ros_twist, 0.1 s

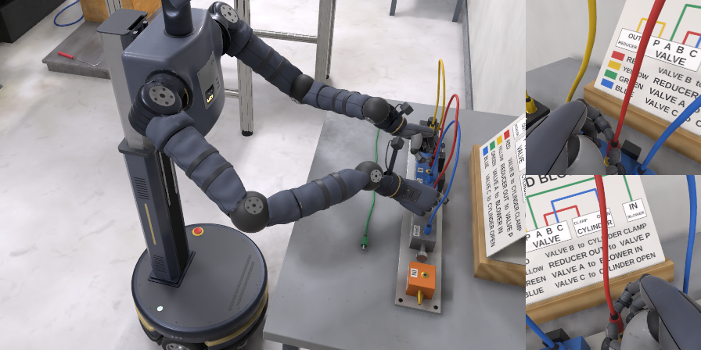R 752 -68 89, 39 67 -63, 88 -47 4, 3, tips 17 34 106, 18 58 108, 6 46 62, -10 44 55, -22 42 51. L 747 62 92, 52 -49 -70, -69 -72 0, 4, tips 17 -33 107, 18 -58 109, 7 -45 62, -10 -43 56, -22 -42 51. Base. Camera 596 -1118 1057, -21 71 -68, 96 27 -1

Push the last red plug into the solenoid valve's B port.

right_twist: {linear: {x: 0.002, y: -0.001, z: -0.012}, angular: {x: 0.00, y: 0.00, z: 0.00}}
right_gripper: {position: 0.000}
right_thumb: {thumb_x: 0.000, thumb_y: -0.039, thumb_z: 0.020}
right_index: {index_x: -0.004, index_y: 0.030, index_z: 0.019}
right_middle: {middle_x: 0.000, middle_y: 0.000, middle_z: 0.000}
right_ring: {ring_x: 0.000, ring_y: 0.000, ring_z: 0.000}
right_little: {little_x: 0.000, little_y: 0.000, little_z: 0.000}
left_twist: {linear: {x: -0.008, y: 0.006, z: -0.009}, angular: {x: 0.00, y: 0.00, z: 0.00}}
left_gripper: {position: 0.000}
left_thumb: {thumb_x: -0.010, thumb_y: 0.040, thumb_z: 0.030}
left_index: {index_x: -0.009, index_y: -0.050, index_z: 0.030}
left_middle: {middle_x: 0.000, middle_y: 0.000, middle_z: 0.000}
left_ring: {ring_x: 0.000, ring_y: 0.000, ring_z: 0.000}
left_little: {little_x: 0.000, little_y: 0.000, little_z: 0.000}
cmd_vel: {linear: {x: 0.000, y: 0.000}, angular: {z: 0.00}}
